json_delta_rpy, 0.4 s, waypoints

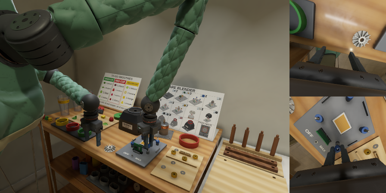R 387 -493 67, 0 0 -100, 79 -61 0, 19. L 356 -204 48, 0 -1 -100, -29 -96 1, 74. Base. Camera -314 -654 524, 93 25 -28, 27 -96 3

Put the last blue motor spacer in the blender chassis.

{"right": {"position": {"x": -0.4, "y": -0.3, "z": -11.4}, "rotation": {"roll": -0.1, "pitch": 0.1, "yaw": 0.0}, "grip": 0.11}, "left": {"position": {"x": 0.2, "y": 0.2, "z": 0.0}}, "base": {"forward": -0.1, "left": 0.0, "turn_left": 0.0}}
